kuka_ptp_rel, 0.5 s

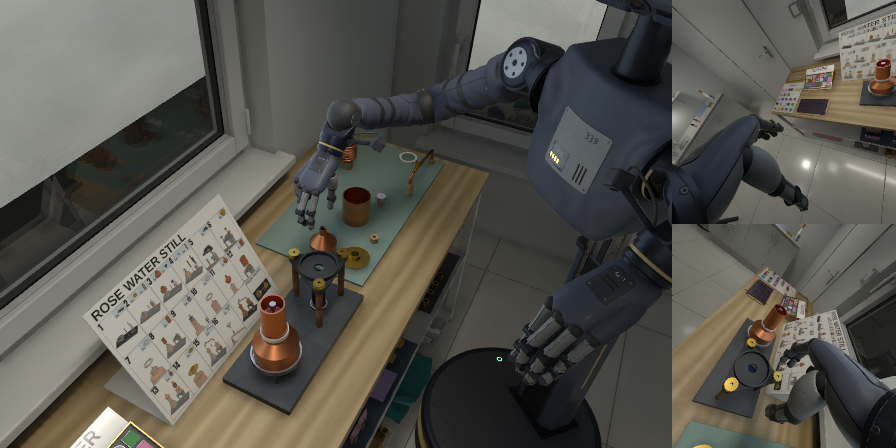R joints 21 48 -17 110 60 -71 -7, 519 -261 263, 3 4 -100, 82 58 5, 67, tips 15 6 124, 24 88 126, 6 88 125, -10 40 66, -21 39 60. L joints 49 79 -10 128 83 -99 40, 410 350 521, 0 0 -100, -100 0 0, 96, tips 15 12 123, 21 -106 124, 4 -106 125, -13 -107 122, -28 -104 102. Torso joints 802. Base. Camera 810 645 1077, -26 -70 -66, -94 33 2

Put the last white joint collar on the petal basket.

R: PTP_REL {A1 -34.00, A2 10.23, A3 23.70, A4 12.01, A5 -7.01, A6 10.10, A7 17.56}
R: GRIP(66.8)
L: PTP_REL {A1 0.07, A2 -0.04, A3 -0.02, A4 0.02, A5 0.00, A6 -0.07, A7 0.03}
